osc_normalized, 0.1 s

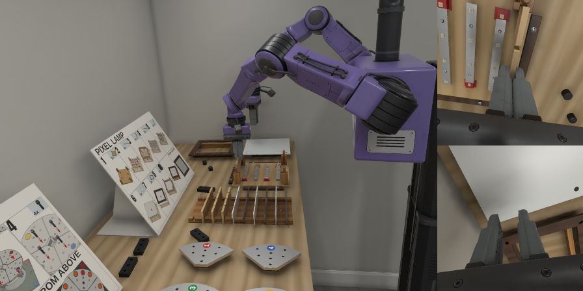R 531 -341 130, 0 0 -100, 0 100 0, 23. L 519 -36 81, 0 0 -100, 99 17 0, 5. Base. Camera 169 1060 531, 34 -88 -33, -94 -33 -8

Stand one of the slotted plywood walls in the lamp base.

[0.000, 0.000, 0.000, 0.000, 0.000, 0.000, 0.51, 0.002, 0.000, -0.028, 0.000, 0.000, 0.000, 1.00, 0.000, 0.000, 0.000]
